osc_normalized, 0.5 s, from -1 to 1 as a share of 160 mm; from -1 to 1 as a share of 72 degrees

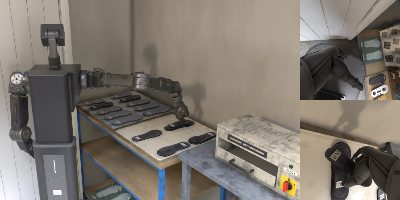R 135 -713 907, 0 29 -96, -3 -96 -29, 27, tips 13 13 91, 13 67 92, 5 38 53, -9 35 47, -18 35 43. L 154 11 471, -3 -88 -48, -53 -39 75, 81, tips 13 10 103, 18 -89 104, 3 -90 105, -10 -90 102, -24 -88 86. Base. Camera -1909 -474 1804, 93 -3 -36, -3 -100 0

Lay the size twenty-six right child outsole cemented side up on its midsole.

[0.619, 0.446, 0.003, 0.009, 0.007, 0.404, 0.70, 0.000, 0.000, 0.000, 0.000, 0.000, 0.000, 0.000, 0.000, 0.000, 0.000, 0.000, 0.000, 0.000, 0.000, 0.000, 0.000, 0.000, 0.000, 0.000, 0.000, 0.000, -1.00, 0.000, 0.000, 0.000, 0.000, 0.000, 0.000, 0.000, 0.000, 0.000, 0.000, 0.000, 0.000, 0.000, 0.000, 0.000, 0.000, 0.000, 0.000]
